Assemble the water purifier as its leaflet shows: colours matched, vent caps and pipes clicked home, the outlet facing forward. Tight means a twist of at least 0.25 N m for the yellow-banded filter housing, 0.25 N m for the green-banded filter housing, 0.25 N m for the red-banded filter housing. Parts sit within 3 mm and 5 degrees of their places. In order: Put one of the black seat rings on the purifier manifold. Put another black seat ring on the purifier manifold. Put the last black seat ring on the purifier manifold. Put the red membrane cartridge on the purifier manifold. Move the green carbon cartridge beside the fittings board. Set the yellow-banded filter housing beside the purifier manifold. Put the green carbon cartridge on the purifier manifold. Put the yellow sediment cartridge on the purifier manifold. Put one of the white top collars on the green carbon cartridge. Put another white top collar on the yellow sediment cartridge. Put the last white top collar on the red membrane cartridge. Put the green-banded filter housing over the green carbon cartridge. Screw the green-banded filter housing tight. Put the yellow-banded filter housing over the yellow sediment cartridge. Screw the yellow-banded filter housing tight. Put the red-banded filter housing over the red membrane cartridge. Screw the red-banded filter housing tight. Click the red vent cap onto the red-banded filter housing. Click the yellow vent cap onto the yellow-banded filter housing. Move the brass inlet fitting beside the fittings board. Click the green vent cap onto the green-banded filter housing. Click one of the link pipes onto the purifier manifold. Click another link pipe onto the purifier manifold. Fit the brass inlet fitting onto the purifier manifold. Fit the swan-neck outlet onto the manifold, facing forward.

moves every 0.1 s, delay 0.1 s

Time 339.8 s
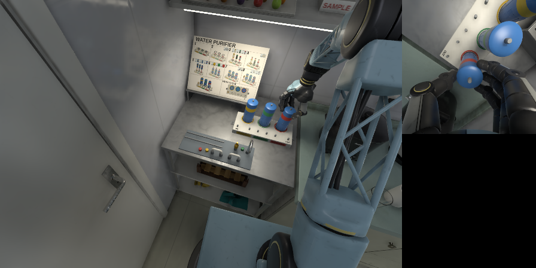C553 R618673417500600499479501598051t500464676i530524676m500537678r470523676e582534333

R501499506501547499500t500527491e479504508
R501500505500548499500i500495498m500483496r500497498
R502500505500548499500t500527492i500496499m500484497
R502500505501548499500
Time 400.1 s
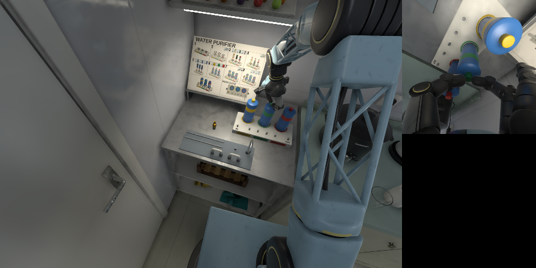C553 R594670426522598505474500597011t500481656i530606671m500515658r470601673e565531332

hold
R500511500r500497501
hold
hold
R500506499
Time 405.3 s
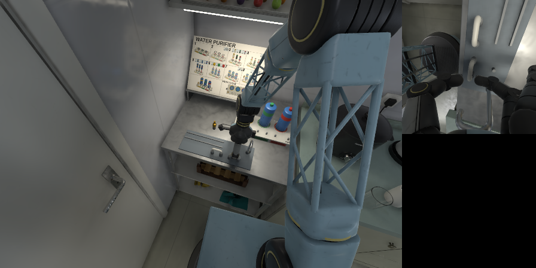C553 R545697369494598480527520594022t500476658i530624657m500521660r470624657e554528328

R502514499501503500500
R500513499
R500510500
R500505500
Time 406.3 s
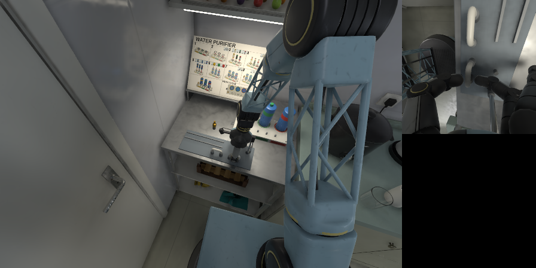C553 R545704369494598482532520593021t500477658i530624657m500521660r470624657e554532333

Rt500504500m500495500
Rt500503500m500495500
Rt500503500m500495500
Rt500503500m500495500
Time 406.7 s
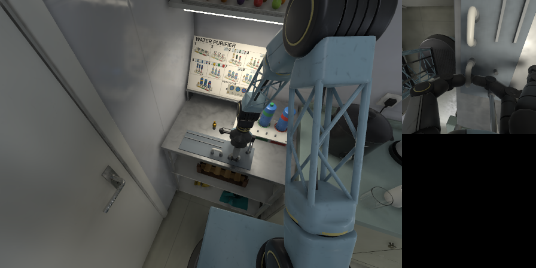C553 R545704369494598482532520593011t500481658i530624657m500516660r470624657e554532333

Rt500504500m500495500
Rt500499500m500495500
Rt500502498i500498502m500496497r500499502
R500500500i500495505r500496504
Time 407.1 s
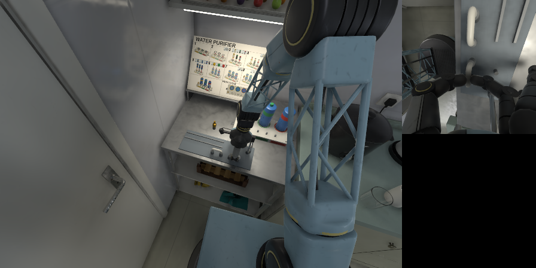C553 R545704369494598482532520593005t500483658i530624657m500511661r470624657e554531333

R500497500t500505498i500494505m500496497r500494505
R500493500i500494505m500495498r500493506
R500491499t500505498m500494497r500494505
R500492500i500494504m500493497r500493505
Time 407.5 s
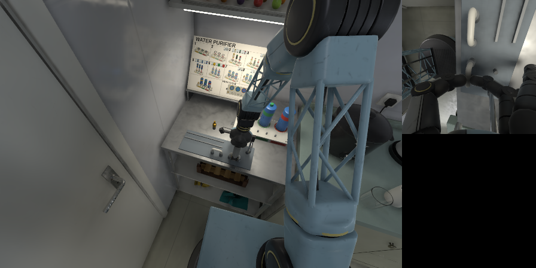C553 R545703369494598481532520593004t500484658i530618662m500511660r470619662e554531332

Ri500494504m500492496
R500499500t500505497i500493505m500491495r500496503
Rt500506497i500493505m500490495r500494504
Ri500493504r500494504
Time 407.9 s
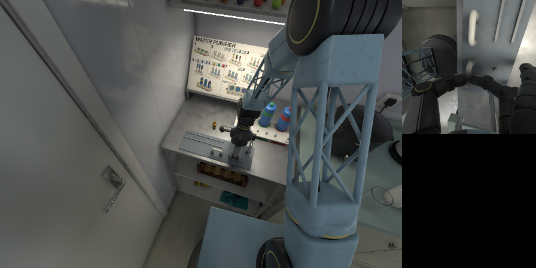C553 R545701369494598482532520593004t500484658i530612667m500511660r470612667e554529330

R500498500t500507496m500489494r500496502
R501490500t500508496i500499500m500488493
R501479501500499500500i500503499m500487493r500501499
R502466503500496500500t500509495i500503498m500486492r500502499
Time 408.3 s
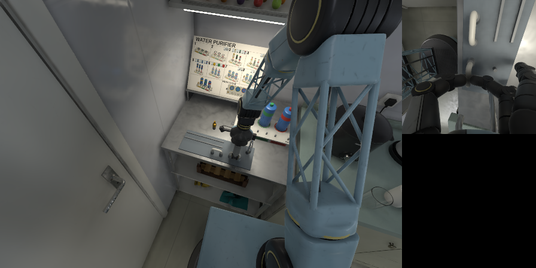C553 R545699368494598482532520593004t500484658i530605671m500511660r470607670e554528329

R503457506501491501500i500502499
R507456511503484502500t500510495m500485491
R511460515504477503500
R513470519504472503500t500510494i500499500m500483490r500499500
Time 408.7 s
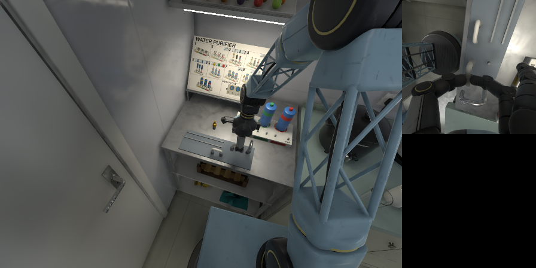C553 R547682372495598484518517597004t500484658i530609669m500511660r470609669e556519317

R513480521504469503500
R514490521504469503500t500511493i500498501m500482488r500498501
R515496521504469503500
R515499520504469502500t500512492i500498501m500481487r500498501
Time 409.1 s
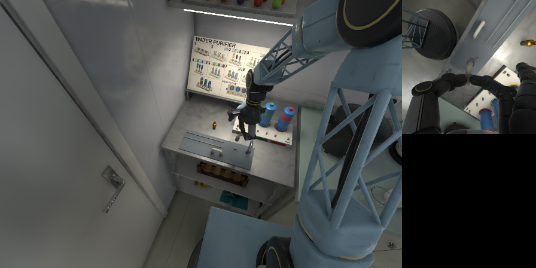C553 R553672380496599488473510596004t500484658i530607669m500511661r470608669e563517313

R514501519505469502500
R515502518505469501500t500513492i500498501m500479486r500498501
R517502517504468501500
R517502516504468500500t500514491i500498502m500478485r500498502
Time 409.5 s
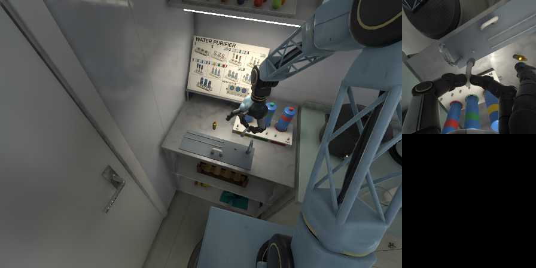C553 R559673389498600493431504572004t500484658i530605670m500511661r470605670e569519315

R518502514504469500500
R518501512504469500500t500515491i500497502m500477484r500497502
R520502512504469499500
R521502510504469498500t500515490i500497501m500475483r500497501
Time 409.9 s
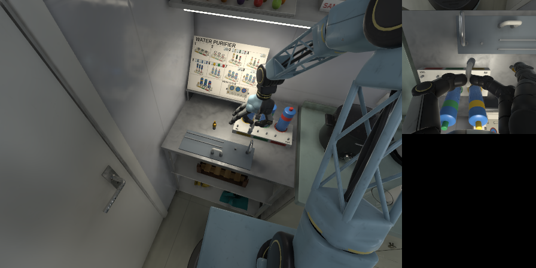C553 R567673395500600498405500531004t500484658i530604672m500511661r470604672e577521317

R521502508504469498500
R522502507504469498500t500516489i500498501m500474481r500498501
R523502506503469498500
R524501504503469497500t500517488i500498501m500473480r500498501
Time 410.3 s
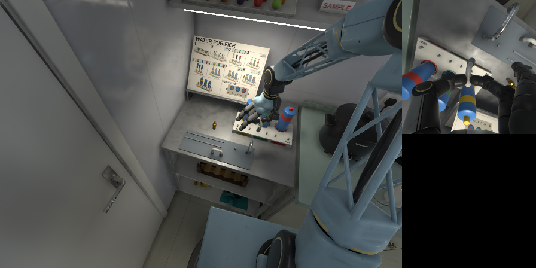C553 R576674400502600504401503484004t500484659i530600673m500511661r470601673e586522317

R525501503503469496500e517502495
R524503503503468496500t500518488i500497501m500472479r500497501e518503495
R525504503503469496500e520504495
R525505503502469495500t500519487i500498501m500471477r500498501
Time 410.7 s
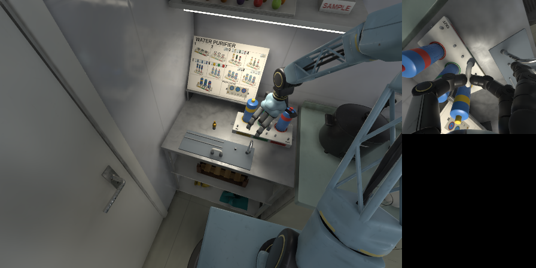C553 R587675402504599510421509440004t500484659i530598674m500511661r470598674e595524315

R524507502502470495500
R521511503502474495500i500498501r500498501
R518514502502478496500
R511520501501486497500
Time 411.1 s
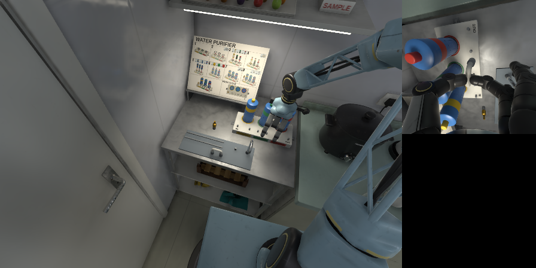C553 R597679403506599515456516412004t500484659i530596675m500511661r470596675e603527314

R505526500501494499500
R501526500
R500520500
R500510499
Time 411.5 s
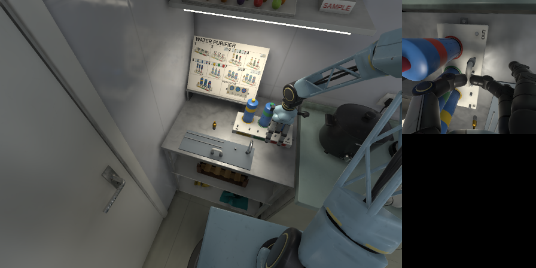C553 R600689403506598516469517407004t500484659i530595676m500511661r470595676e607532319

hold
hold
R501500500
hold
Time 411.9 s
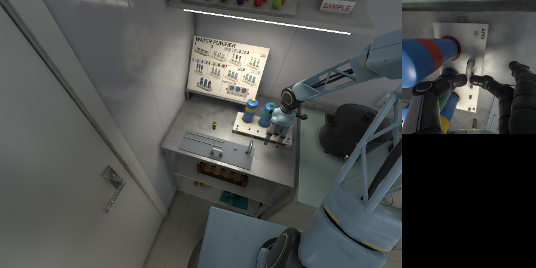C553 R600691403506598517468518407004t500484659i530595676m500511661r470595676e607533320

R500500500
R498502499500499499500
R496506498500498498500
R496508499500499498500
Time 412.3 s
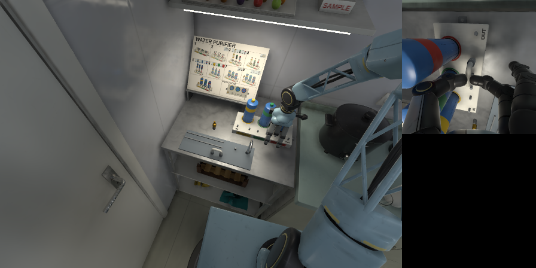C553 R600692403506598517469518407004t500484659i530595676m500511661r470595676e606533321

R498508499500499498500
R500506499
R500503500
hold
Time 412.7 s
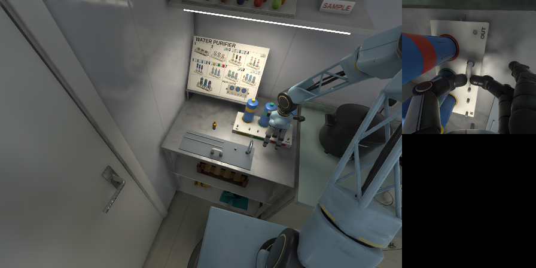C553 R599695403509598517471519406004t500484659i530595676m500511661r470595676e603534324

hold
hold
R500504500
R500508500
R500509500
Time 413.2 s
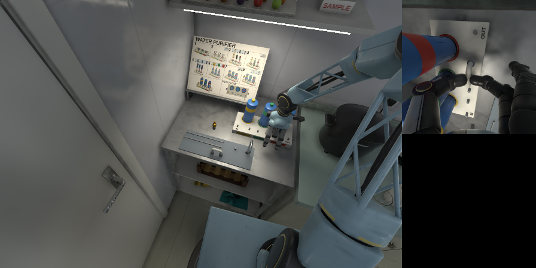C553 R599696403509598517471519406004t500484659i530595676m500511661r470595676e603535324

R500509500
R500512500499500500500
R500514499
R500513499t500518489m500471480
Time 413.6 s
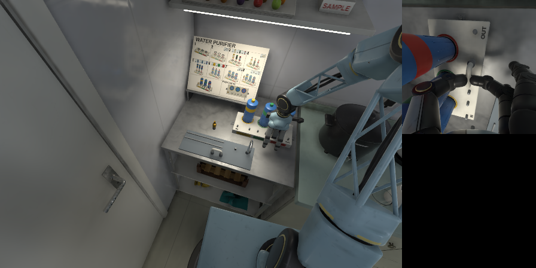C553 R600698403509598517471519406003t500485657i530595676m500511660r470595676e603536326

R499513499
hold
hold
R500509500
R500506500
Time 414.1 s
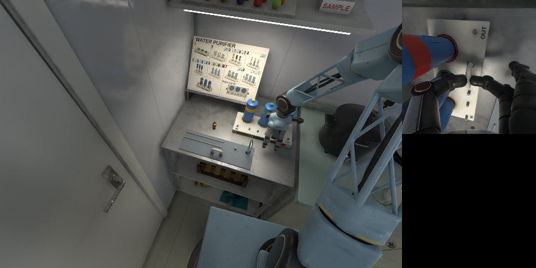C553 R600698403509598517471519406004t500484656i530595676m500511659r470595676e603536327

R499504500
R499501500
R499498500
R499496500
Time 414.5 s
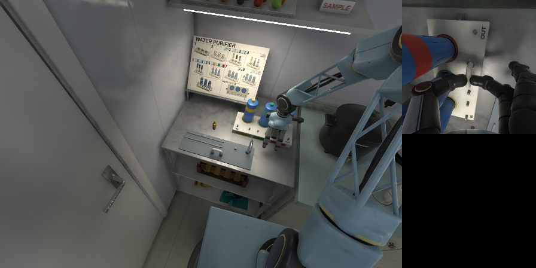C553 R600698403509598516471518406003t500485657i530595676m500511660r470595676e603535326

hold
R500497500t500518488m500471478
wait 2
Rt500514491m500477484
Rt500505497m500491495
Rt500499500m500499500
Rm500501500
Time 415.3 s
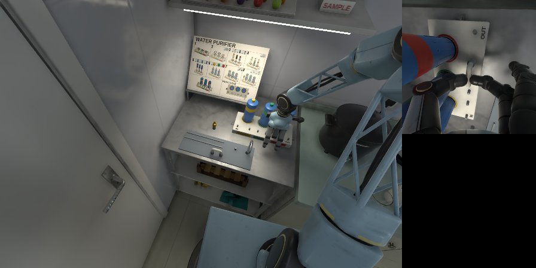C553 R600697403509598516471518406003t500485658i530595676m500511661r470595676e603535325

Rt500499500
Rt500498500m500501500
Rt500496500m500503499
Rt500493500i500510495m500508499r500510495
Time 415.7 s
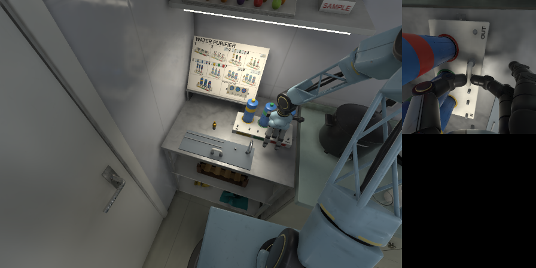C553 R599697403509598516471518406006t500484658i530595676m500513662r470595676e604535325

Rt500492500i500516491m500510499r500516491
Rt500495499i500517490m500507499r500517490
Rt500497500i500515490r500516490
Rt500499500i500511492r500512492
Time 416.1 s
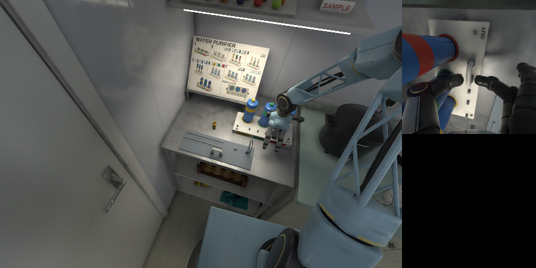C553 R600697403509598516471518406022t500476658i530611667m500522660r470611667e604535325

R500499500i500509494r500510492
R500490500i500506495r500506495
R500481500i500505496m500499500
R500474499r500503498
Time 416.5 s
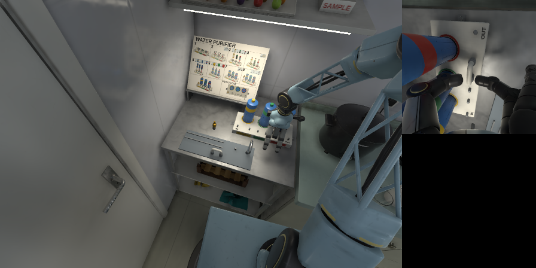C553 R600694403509598516471518406023t500476658i530621660m500522660r470623658e604534323

R499470500i500503498
R499463501
R497458500
R489459496
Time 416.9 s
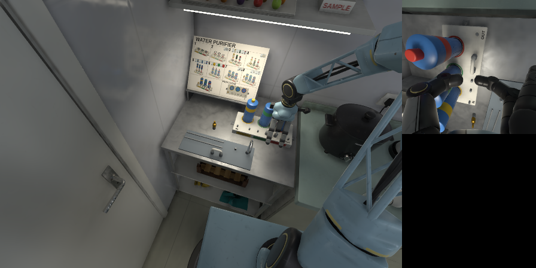C553 R599679403509598517471519406022t500476658i530625657m500521660r470624658e604528315

R478466492500500501500
R464481488
R454495484
R449505483
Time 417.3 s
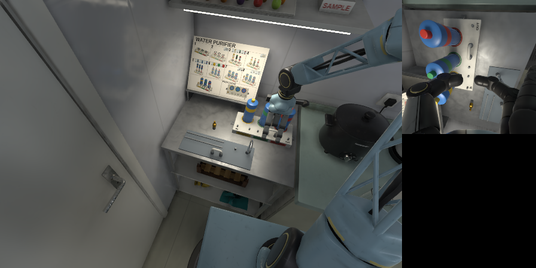C553 R587667399508598517470519406022t500476658i530625657m500521660r470623658e598520306

R450510482500501501500
R451513482
R451513483
R450513483
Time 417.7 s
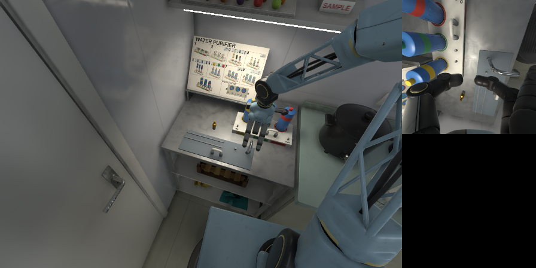C553 R565672391508598517469519407022t500476658i530625657m500521660r470623658e586517307

R450513482
R451513482501500501500
R451514482
R453517483
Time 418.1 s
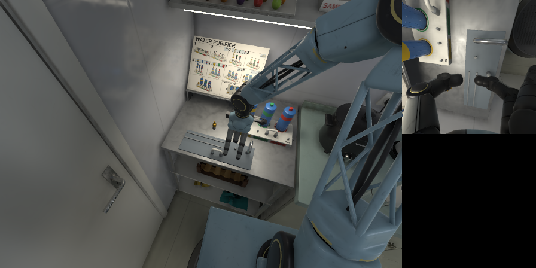C553 R543678383507598518469519407022t500476658i530625657m500521660r470623658e574516311

R456521485
R463527487
R471532489e471516523
R482531493e476516521
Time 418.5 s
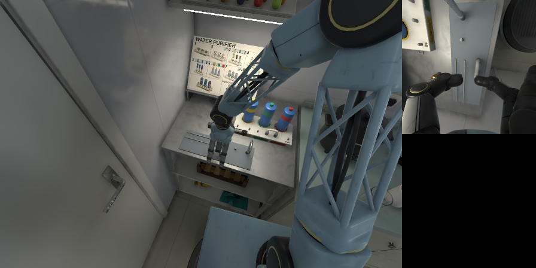C553 R526688377507598518469519407022t500476658i530625657m500521660r470623658e560520318

R492524496e482512516
R498513498e490506509
Re497502503
hold
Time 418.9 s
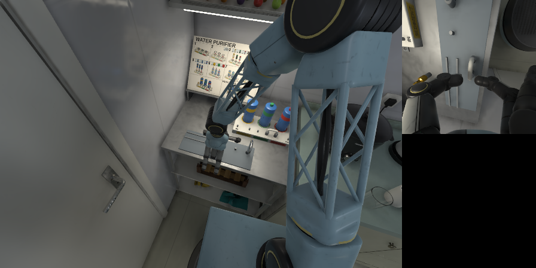C553 R522697375507598518469519407022t500476658i530625657m500521660r470623658e551525325

hold
R500509500501501501500
R500517500
R499517500501501500500
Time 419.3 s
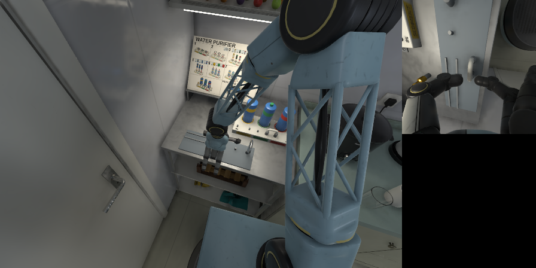C553 R522700375506598518468519407022t500476658i530625657m500521660r470623658e550526326

R500512501
R500506500
hold
hold
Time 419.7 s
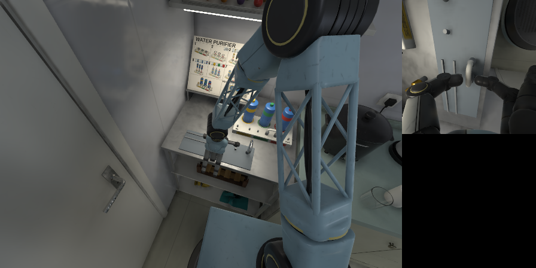C553 R522704375506598519467520408022t500476658i530625657m500521660r470623658e544529328

hold
Rt500504500m500497500
Rt500505500m500495500
Rt500505500
Rt500504500m500495500
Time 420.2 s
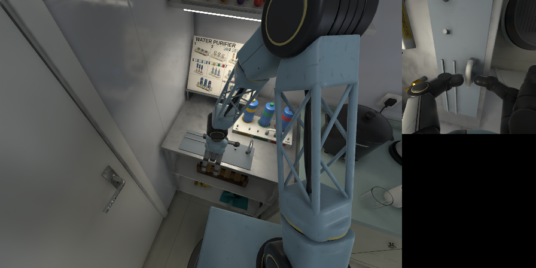C553 R522704375506598519467520408018t500478658i530625657m500519660r470623658e544529328

Rt500503500m500495500
Rt500503500m500495500
Rt500504500m500495500
Rt500504499m500495500
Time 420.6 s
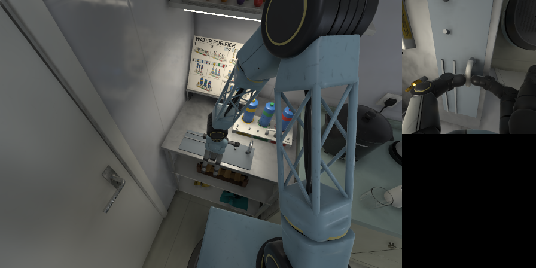C553 R522704375506598519467520408008t500482658i530625657m500513660r470623658e544529328

Rt500500499m500499499
Rt500502498i500498501m500495497r500500499
R500499500i500496503r500498502
R500495500t500503498i500496503r500497502
R500492500t500504498i500494505m500495497r500499501
